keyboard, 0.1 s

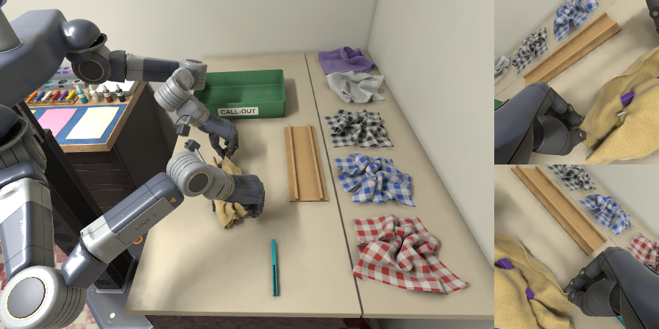R -44 601 479, -4 99 13, 93 -1 38, 0, tips 15 46 124, 22 52 126, 5 45 123, -13 47 122, -28 49 109. L -103 601 662, -1 100 0, -100 -1 -7, 0, tips 14 -42 124, 21 -50 126, 5 -48 126, -12 -47 121, -28 -49 109. Base. Camera 641, -5 70 72, 100 7 0

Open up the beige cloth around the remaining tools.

R> a3 r4 s1 l1 L> r4 w1 e2 l1
